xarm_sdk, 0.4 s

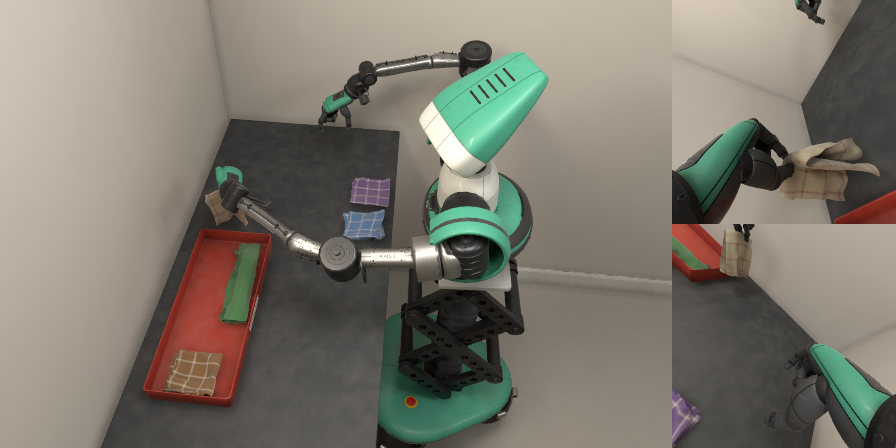R 421 -423 1020, 0 1 -100, 98 17 0, 47, tips 15 4 124, 15 89 125, 6 43 74, -10 40 66, -21 39 59. L 700 -76 1038, 50 -28 -82, 0 95 -33, 0, tips 16 -38 124, 17 -54 125, 7 -45 63, -10 -43 56, -22 -42 51. Base. Camera 229 1108 2229, 8 -67 -74, -99 -12 0
right.set_servo_cartesian([420.6, -423.1, 1019.8, 179.9, -0.5, 100.0])
right.set_gripper_position(413)
right.move_thumb(15.1, 4.5, 124.4)
right.move_index(14.8, 88.9, 125.3)
right.move_middle(6.5, 43.3, 74.4)
right.move_ring(-9.8, 40.1, 66.1)
right.move_little(-21.1, 39.2, 59.3)
left.set_servo_cartesian([699.5, -75.6, 1037.8, -158.3, 28.0, -169.5])
left.set_gripper_position(0)
left.move_thumb(15.6, -38.3, 124.0)
left.move_index(17.0, -54.1, 125.2)
left.move_middle(6.7, -44.7, 62.7)
left.move_ring(-9.9, -42.8, 56.2)
left.move_little(-21.6, -41.9, 50.6)
base.move(0.0, 0.0, 0.0)

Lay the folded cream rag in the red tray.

right.set_servo_cartesian([420.3, -422.8, 1020.1, 179.9, -0.5, 100.0])
right.set_gripper_position(415)
right.move_thumb(15.1, 4.7, 124.3)
right.move_index(14.8, 89.1, 125.2)
right.move_middle(6.4, 42.9, 73.6)
right.move_ring(-9.9, 40.1, 65.6)
right.move_little(-20.9, 39.2, 59.3)
left.set_servo_cartesian([708.4, -45.7, 1015.4, -157.8, 28.0, -169.2])
left.move_thumb(15.6, -44.3, 122.0)
left.move_index(17.0, -49.1, 123.2)
left.move_middle(6.7, -44.7, 64.7)
left.move_ring(-9.9, -42.8, 57.2)
left.move_little(-21.6, -41.9, 51.6)
base.move(0.1, 0.0, 0.0)
